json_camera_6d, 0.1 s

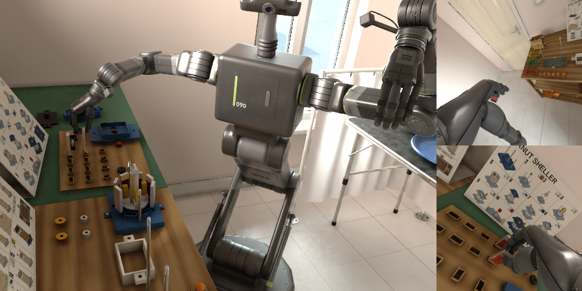R -482 -57 1515, -8 88 47, -94 9 -32, 5, tips 15 37 125, 24 58 125, 6 57 126, -10 41 57, -21 41 52. L 358 -72 916, -8 88 47, 40 -40 82, 96, tips 15 12 123, 21 -106 124, 4 -106 125, -13 -107 122, -28 -104 102. Base. Camera 816, 8 -88 -47
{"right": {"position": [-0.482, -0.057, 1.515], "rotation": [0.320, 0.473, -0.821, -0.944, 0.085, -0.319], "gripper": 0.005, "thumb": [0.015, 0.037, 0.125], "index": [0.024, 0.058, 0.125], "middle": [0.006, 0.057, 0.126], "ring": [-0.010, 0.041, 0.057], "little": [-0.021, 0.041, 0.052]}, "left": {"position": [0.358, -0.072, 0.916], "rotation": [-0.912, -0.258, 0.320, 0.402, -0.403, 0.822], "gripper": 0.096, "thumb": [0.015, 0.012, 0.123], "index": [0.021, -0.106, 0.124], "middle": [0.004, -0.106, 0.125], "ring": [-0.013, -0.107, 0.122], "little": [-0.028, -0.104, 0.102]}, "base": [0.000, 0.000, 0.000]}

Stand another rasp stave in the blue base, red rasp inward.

{"right": {"position": [-0.466, -0.089, 1.491], "rotation": [0.369, 0.467, -0.804, -0.926, 0.110, -0.362], "gripper": 0.000, "thumb": [0.017, 0.055, 0.118], "index": [0.022, 0.050, 0.122], "middle": [0.005, 0.047, 0.122], "ring": [-0.010, 0.042, 0.057], "little": [-0.021, 0.041, 0.052]}, "left": {"position": [0.358, -0.073, 0.916], "rotation": [-0.912, -0.258, 0.320, 0.402, -0.403, 0.822], "gripper": 0.096, "thumb": [0.015, 0.012, 0.123], "index": [0.021, -0.106, 0.124], "middle": [0.004, -0.106, 0.125], "ring": [-0.013, -0.107, 0.122], "little": [-0.028, -0.104, 0.102]}, "base": [0.000, 0.000, 0.001]}
